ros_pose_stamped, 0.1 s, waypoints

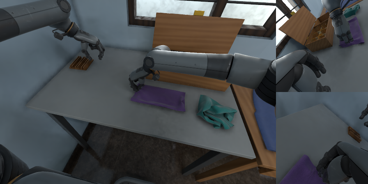R 555 103 36, -1 -8 -100, 4 100 -9, 0, tips 17 47 120, 24 54 124, 6 51 122, -14 42 57. L 621 344 156, 0 0 -100, -51 86 0, 31, tips 17 -23 123, 26 -71 125, 6 -71 125, -13 -41 66. Base. Head 12 49. Camera 127 16 510, 65 13 -75, 20 -98 0
right_pose: {position: {x: 0.5555, y: 0.1034, z: 0.0356}, orientation: {x: -0.018, y: -0.999, z: 0.043, w: 0.004}}
right_gripper: {position: 0.0000}
right_thumb: {thumb_x: 0.0167, thumb_y: 0.0474, thumb_z: 0.1200}
right_index: {index_x: 0.0242, index_y: 0.0544, index_z: 0.1241}
right_middle: {middle_x: 0.0056, middle_y: 0.0509, middle_z: 0.1216}
right_ring: {ring_x: -0.0135, ring_y: 0.0424, ring_z: 0.0565}
left_pose: {position: {x: 0.6214, y: 0.3439, z: 0.1556}, orientation: {x: 0.264, y: -0.964, z: -0.002, w: 0.000}}
left_gripper: {position: 0.0310}
left_thumb: {thumb_x: 0.0167, thumb_y: -0.0232, thumb_z: 0.1235}
left_index: {index_x: 0.0257, index_y: -0.0706, index_z: 0.1249}
left_middle: {middle_x: 0.0056, middle_y: -0.0707, middle_z: 0.1246}
left_ring: {ring_x: -0.0131, ring_y: -0.0405, ring_z: 0.0662}
base: {forward: 0.0000, left: 0.0000, turn_left: 0.000}
head: {pan: 0.202, tilt: 0.851}

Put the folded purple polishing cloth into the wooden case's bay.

right_pose: {position: {x: 0.5552, y: 0.1027, z: 0.0423}, orientation: {x: -0.018, y: -0.999, z: 0.037, w: 0.002}}
right_thumb: {thumb_x: 0.0197, thumb_y: 0.0628, thumb_z: 0.1128}
right_index: {index_x: 0.0231, index_y: 0.0421, index_z: 0.1188}
right_middle: {middle_x: 0.0056, middle_y: 0.0451, middle_z: 0.1183}
right_ring: {ring_x: -0.0135, ring_y: 0.0430, ring_z: 0.0560}
left_pose: {position: {x: 0.6210, y: 0.3439, z: 0.1560}, orientation: {x: 0.264, y: -0.964, z: -0.002, w: 0.002}}
left_gripper: {position: 0.0302}
left_thumb: {thumb_x: 0.0168, thumb_y: -0.0231, thumb_z: 0.1235}
left_index: {index_x: 0.0255, index_y: -0.0693, index_z: 0.1248}
left_middle: {middle_x: 0.0056, middle_y: -0.0700, middle_z: 0.1245}
left_ring: {ring_x: -0.0135, ring_y: -0.0405, ring_z: 0.0663}
base: {forward: 0.0003, left: 0.0000, turn_left: -0.001}
head: {pan: 0.203, tilt: 0.848}
